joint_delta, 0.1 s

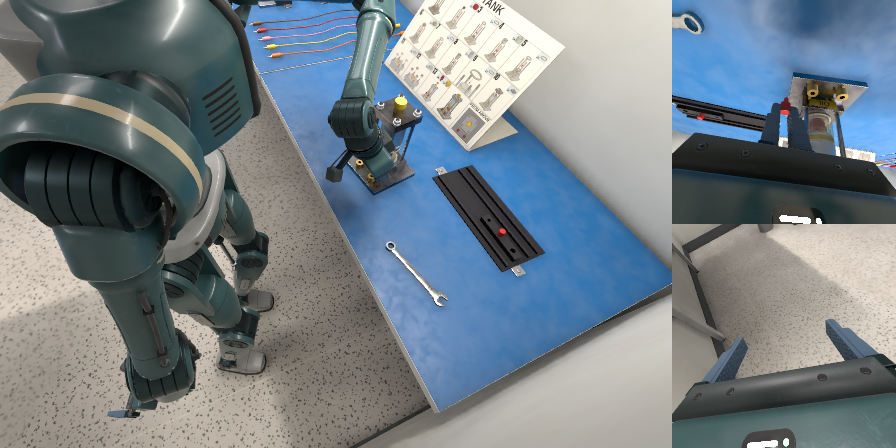R joints 1 24 -114 35 -78 43 -166, -183 -311 573, -82 -1 -57, -1 100 0, 110. L joints 86 19 -108 118 -125 93 -49, 402 71 985, 43 22 -88, -46 89 0, 12. Torso joints 502. Base. Camera 260 -448 1568, 6 55 -84, 100 2 9

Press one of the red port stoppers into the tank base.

L490574472582472511550496 B500500500
